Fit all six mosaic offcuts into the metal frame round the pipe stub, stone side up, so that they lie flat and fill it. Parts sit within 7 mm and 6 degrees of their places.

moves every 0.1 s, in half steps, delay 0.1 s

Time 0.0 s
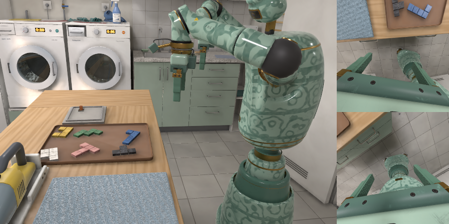C521 R535559545500600499516501599110e553498615 L507564448501600500516500599110e563526406

hold
B501501501
B503502504
R500500500 L500500500 B505504509
B508507514
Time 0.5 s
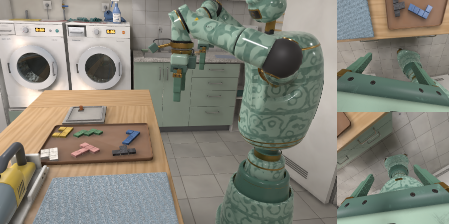C521 R534559544500600499515501599110e553498615 L507564447501600500515500599110e563526406

B511510518
B514512523
B516514527
B519516531
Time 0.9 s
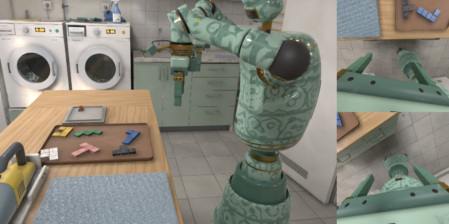C521 R528559536500600499509501600110e543499608 L506564437501600500509500600110e564526400

B521518534
B522520538
B523521540
B525523543
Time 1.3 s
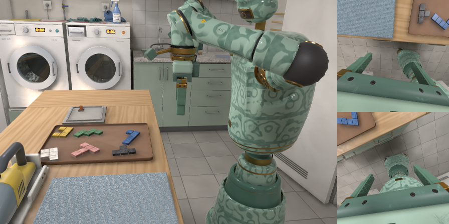C521 R518559520500600499499501600110e527499594 L507564419501600500499500600110e568526389

B527524545
B528524546
B528525548
B528526549
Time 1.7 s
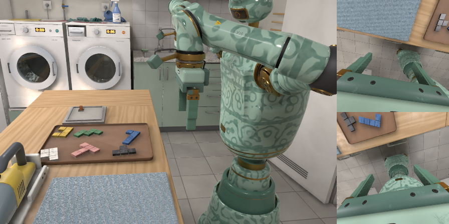C521 R508559498500600499486501599110e508499573 L510564397501600501486500599110e575526375

B529526548
B529525548
B528525547
B527524545
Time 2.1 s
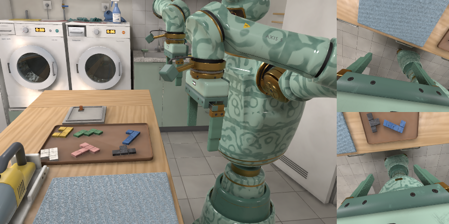C521 R501559473500600499472501596110e490499548 L517564373501600501472500596110e584526361

B526524544
B525523543
B523521540
B521518536
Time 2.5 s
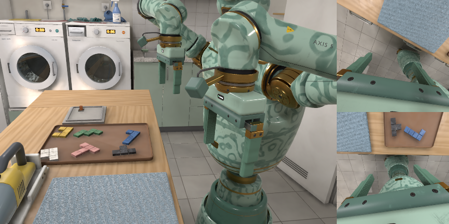C521 R498559450501600499460501592110e477499522 L526564353501600501460499592110e595526349

R502498504 B520517533
B518515529
B515513525
B513511521
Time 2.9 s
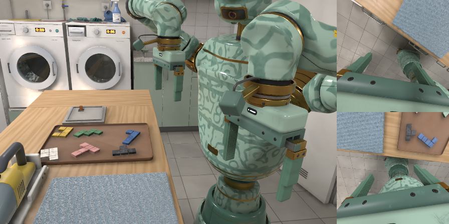C521 R497559434501600499452501588110e469499502 L534564339501600501452499588110e603526342

B510509516
B507506512
B504503507
hold
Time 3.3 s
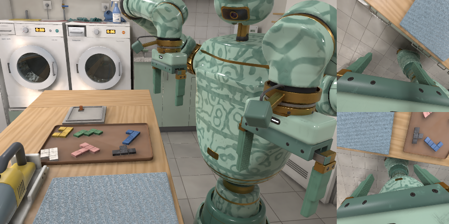C521 R497559426501600499448501585110e466499492 L538564333501600501448499585110e608526338

hold
hold
hold
R494502500500498500460
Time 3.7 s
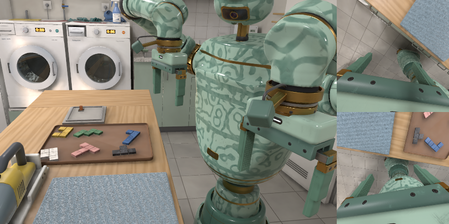C521 R497559425501600499448501585110e465499490 L538564333501600501448500585110e608526337

R484508503500492500460
R460518505500482500460
R434528507500470500468
R411542511500458500500
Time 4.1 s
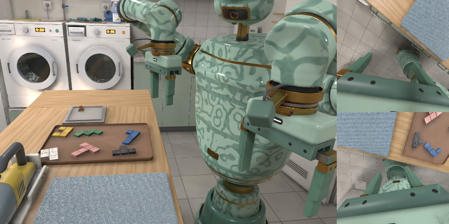C521 R491562426501600499440501580048e463501492 L538564333501600501448500585110e608526337

R393552512500450500500
R383562513500448502500
R383566513500448502500
R383570513500446502500
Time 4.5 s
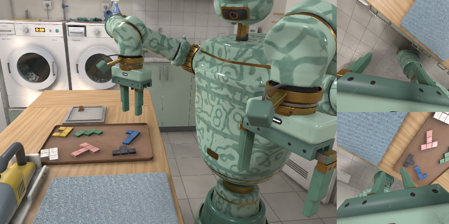C521 R469573428501600499416501555040e452517498 L538564333501600501448500585110e608526338

R381572513500444502500
R383570511498446502500
R383568511498446502500
R381568513498446502500
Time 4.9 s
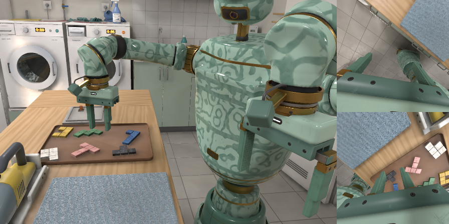C521 R444588431501600499402501518040e447535503 L538564333501600501448500585110e608526338

R381568511500446502500
R383564511498446502500
R388560509498448502500
R408550509498460504500
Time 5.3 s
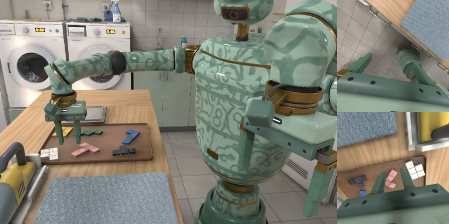C521 R419602433502600499402502479040e446550501 L538564333501600501448500585110e608526338

R432542505498470504500
R462528501498482504500
R484516499498492502500
R496506498
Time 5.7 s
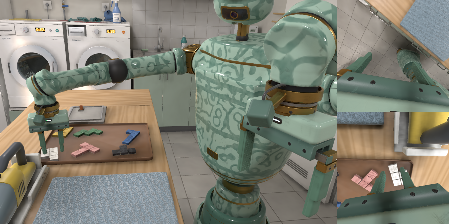C521 R407611435501600499408501461040e448556494 L538564333501600501448500585110e608526338

R500502498
R500500498500500502500
R500498500
hold
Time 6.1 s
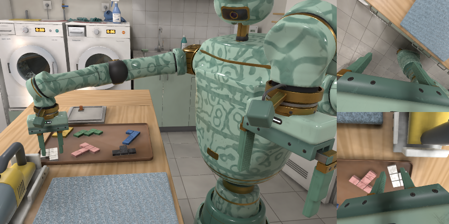C521 R407612435501600499408500461040e448557494 L538564333501600501448500585110e608526338

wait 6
R502500500
R502504500
R502508500
R502510500
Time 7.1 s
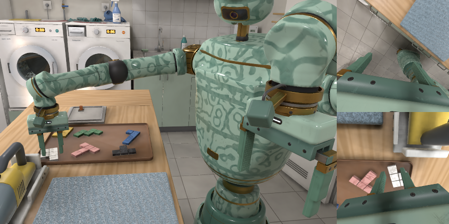C521 R407612434500600499408500461040e448557494 L538564333501600501448500585110e608526338

R502510500
R502508500
R502508500
R500510500
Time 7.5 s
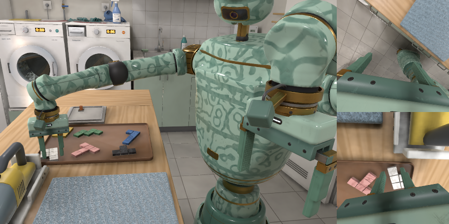C521 R407614434500600499408500461040e449558494 L538564333501600501448500585110e608526338

R500508500
R500504500
hold
hold
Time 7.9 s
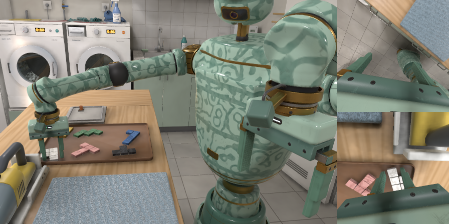C521 R407616434500600499408500461040e449559493 L538564333501600501448500585110e608526338

R502500502500500500460
hold
hold
hold
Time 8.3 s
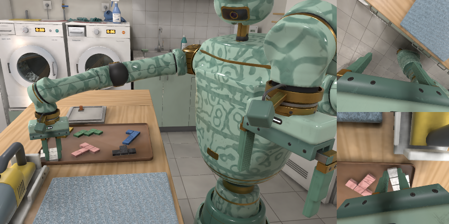C521 R407616434500600499408500461025e449559494 L538564333501600501448500585110e608526338

R500498500
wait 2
R500486502
R500470506500502500500
R501452518500512500500
R501442538500524500500
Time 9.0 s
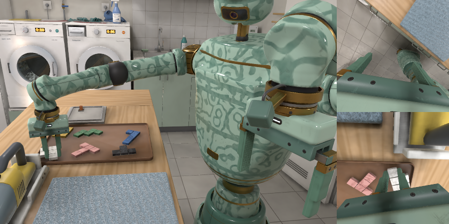C521 R407613435500600499408500461025e448558494 L538564333501600501448500585110e608526338

R500446574500546500500
R500462608500566500500
R500480632500582498500
R501492640500588496500
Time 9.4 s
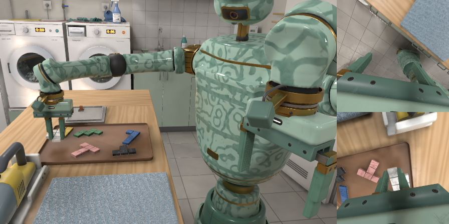C521 R407603448499600499400499491025e446553510 L538564333501600501448499585110e608526338

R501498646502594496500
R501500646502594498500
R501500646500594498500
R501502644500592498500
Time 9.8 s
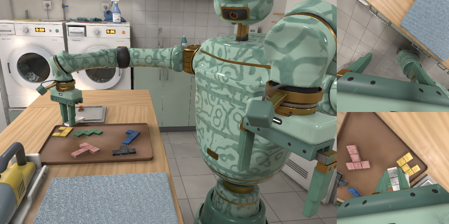C521 R407602478500600499415500553025e449550537 L538564333501600501448499585110e608526338

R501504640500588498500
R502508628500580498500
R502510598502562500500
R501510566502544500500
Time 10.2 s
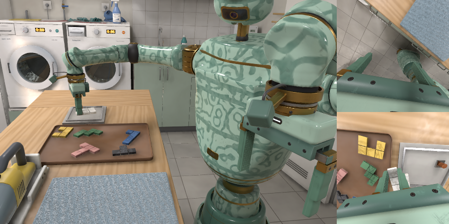C521 R407603506500600498462502593025e459548557 L538564333501600501448500585110e608526338

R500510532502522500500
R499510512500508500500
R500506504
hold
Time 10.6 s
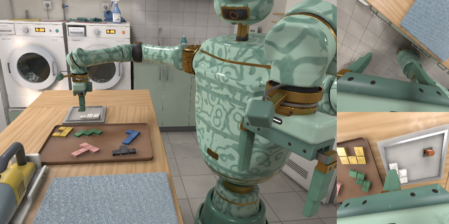C521 R407605515500600499483501598000e462548562 L538564333501600501448500585110e608526338

hold
R506504506498502498540
R515510513498502498540
R526518522496504496540
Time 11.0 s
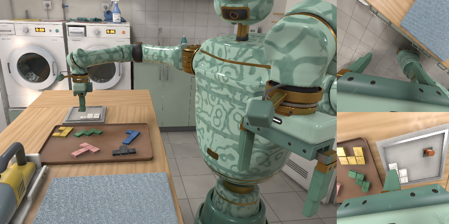C521 R407606515500600498483502599000e463548562 L538564333501600501448500585110e608526338

R530520526494504494540
R522516520496502496540
R509508509498502498540
R502502502500500498540
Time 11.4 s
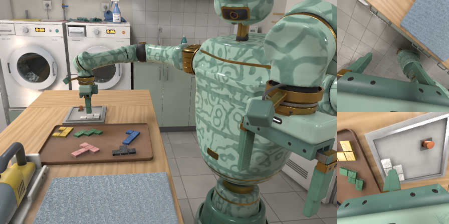C521 R412610520502600495485505599008e467549567 L538564333501600501448500585110e608526338

R502500500500500500528
hold
hold
hold
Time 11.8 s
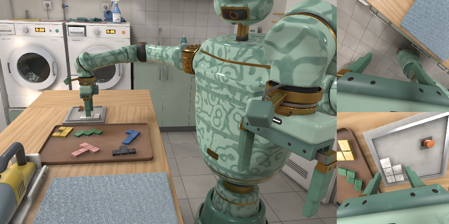C521 R412610520503600495486505599067e467549567 L538564333501600501448500585110e608526338

hold
R500500500
R502504500502498502500
R502510500506498504500
R502512500506498504500
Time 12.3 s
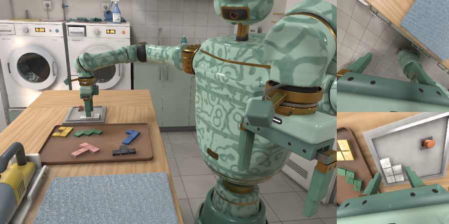C521 R412611520502600496485504599067e467549567 L538564333501600501448500585110e608526338

R502510500504498504500
R502510500
R500508500
R500504500
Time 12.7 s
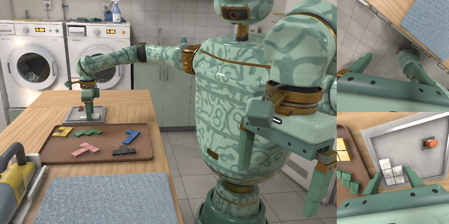C521 R413613520500600499484501599067e467549567 L538564333501600501448500585110e608526338

hold
hold
R500500500500500500468
hold
hold
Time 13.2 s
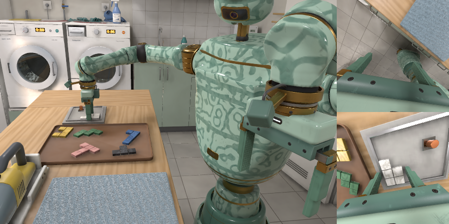C521 R412614520500600499484501599056e467549567 L538564333501600501448500585110e608526338

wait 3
R502498500
R502496500
R502494500
R504494500
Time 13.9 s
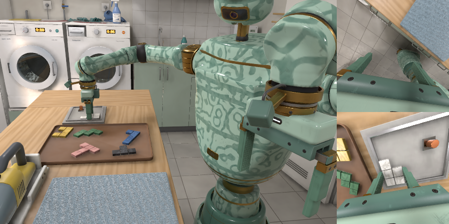C521 R412614520500600499484501599052e467549567 L538564333501600501448500585110e608526338

hold
R504500500
hold
R502502500
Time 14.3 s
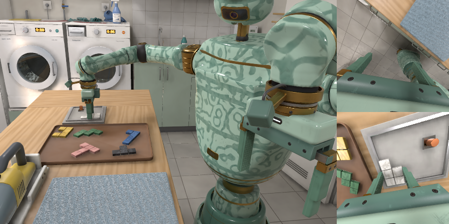C521 R413613520500600499484501599052e467549567 L538564333501600501448500585110e608526338

R502502500500498498510
R502500500500498498508
R500500500500500500500
hold
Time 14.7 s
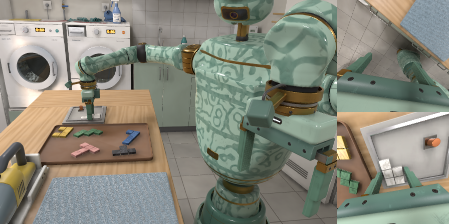C521 R413614520501600499483501599060e467549567 L538564333501600501448500585110e608526338

hold
hold
R502490502
R500482500
R498472496
